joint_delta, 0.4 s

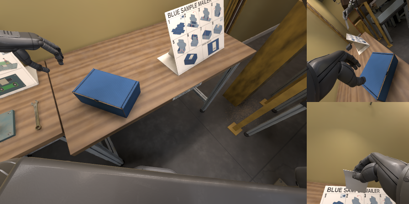R joints 93 38 -66 60 120 -41 -7, 710 -151 403, 27 73 -63, 78 22 59, 0, tips 12 34 104, 19 43 105, 5 45 105, -8 35 50, -18 34 45. L joints 117 101 -92 124 115 -68 -20, 380 332 260, 13 -12 -98, -69 70 -18, 30, tips 13 -18 104, 17 -61 105, 3 -61 105, -11 -61 102, -23 -63 92. Torso joints 735. Base. Head 6 57. Camera 122 8 511, 54 5 -84, 10 -99 0

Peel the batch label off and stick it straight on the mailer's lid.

R500500500499500499499500t501506498i499496499m500498499r500500500l500500500 L500499500500500500501501t500500500i500501500m500500500r500500500l500500500 B443606455
